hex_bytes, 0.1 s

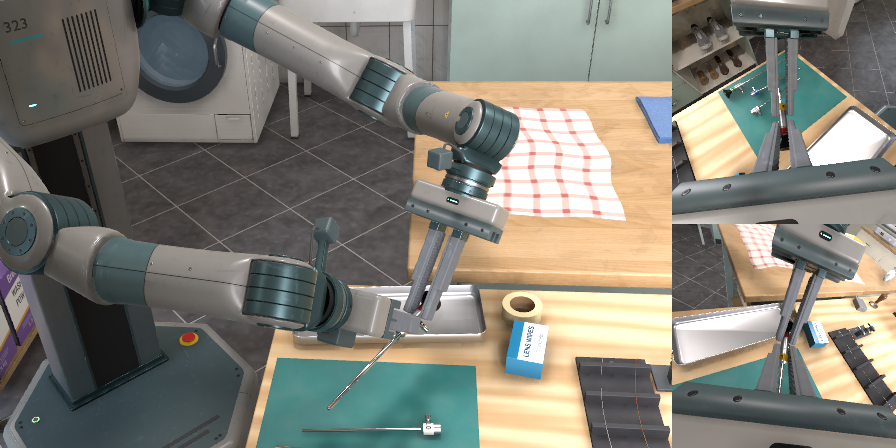R 55 715 799, 55 65 52, 79 -21 -58, 14. L 80 717 829, -39 77 -51, -80 0 60, 14. Camera 827, -3 57 82, 100 5 0

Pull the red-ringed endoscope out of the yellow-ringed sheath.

800800800800800800FFF7FB7FE7F17F98057FCFFF
